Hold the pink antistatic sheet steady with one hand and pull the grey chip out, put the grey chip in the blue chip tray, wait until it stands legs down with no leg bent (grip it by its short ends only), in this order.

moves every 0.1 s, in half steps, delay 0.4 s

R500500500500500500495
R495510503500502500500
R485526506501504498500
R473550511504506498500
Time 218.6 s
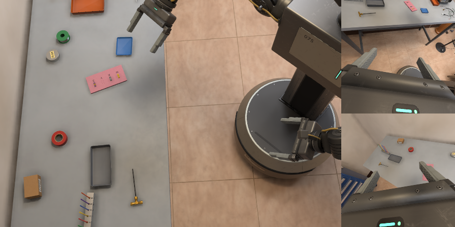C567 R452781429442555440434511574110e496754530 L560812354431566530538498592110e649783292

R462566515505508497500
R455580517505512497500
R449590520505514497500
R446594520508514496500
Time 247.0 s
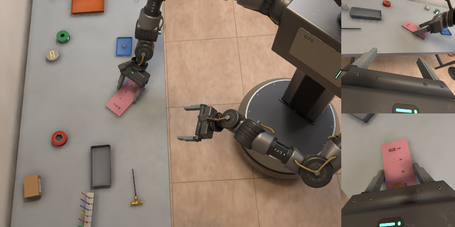C567 R424875426455575451427500568079e472769490 L483855384417553518522500598109e590822329

R454498545500534500500
R462500539500528500500
R469500531500524500500
R479504522502516501500
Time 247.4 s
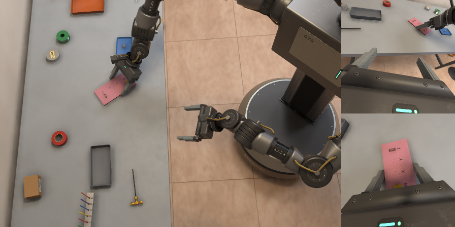C567 R413875436444575465447500585079e472770490 L483855384417553518522500598109e590822329

R487504513502510501500
R495504506
R500502503500502500500
hold
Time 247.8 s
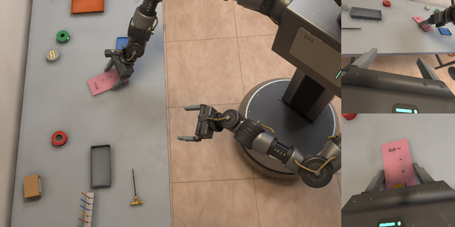C567 R407875442439575474462500592079e472771490 L483855384417553518522500598109e590822329

hold
R500502500501500498526
hold
hold
hold
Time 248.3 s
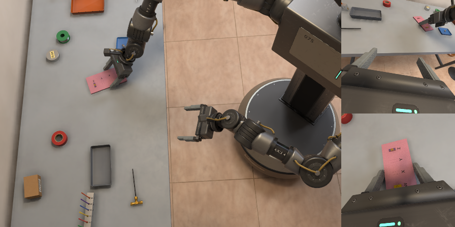C567 R406875443438574476464500593079e472771489 L483855384417553518522500598109e590822329

R500498500
R500484500
R503466500
R512444502
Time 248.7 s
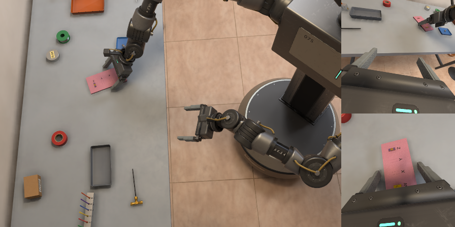C567 R406875443438575476464500593105e472771489 L483855383417553518522500598109e590822329

R525430505
R536424507
R542426509
R536442507
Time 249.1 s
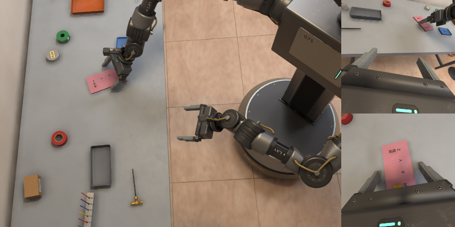C567 R406871443438575476464500593105e473767491 L483855384417553518522500598109e590822329

R526458503
R514480502 L500500500
hold
hold
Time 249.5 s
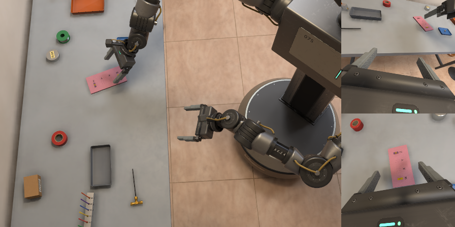C567 R413857445438575476464500593105e478757500 L483855384417553518522500598109e590822329

hold
R500498500
hold
hold
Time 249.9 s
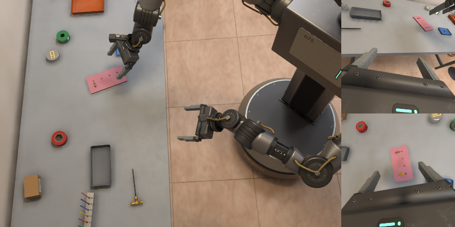C567 R416853445438575476464500593105e479755501 L483855384417553518522500598109e590822329

hold
hold
hold
hold
hold
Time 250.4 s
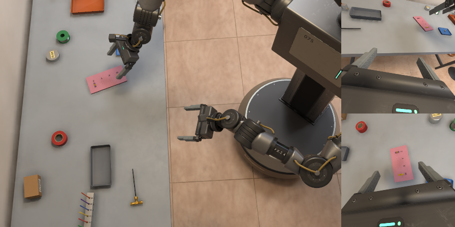C567 R416853445438575476464500593105e480755501 L483855384417553518522500598109e590822329

hold
hold
hold
hold
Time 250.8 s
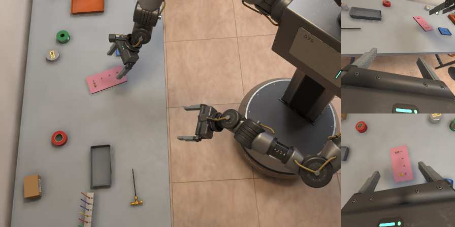C567 R416853445438575476464500593105e480755501 L483855384417553518522500598109e590822329

hold
hold
hold
hold
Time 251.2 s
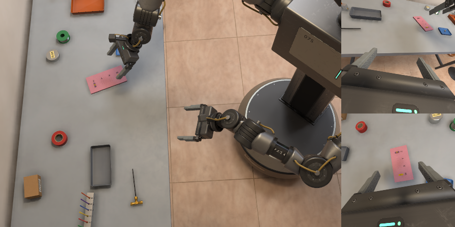C567 R416853445438575476464500593105e480755501 L483855384417553518522500598109e590822329

done
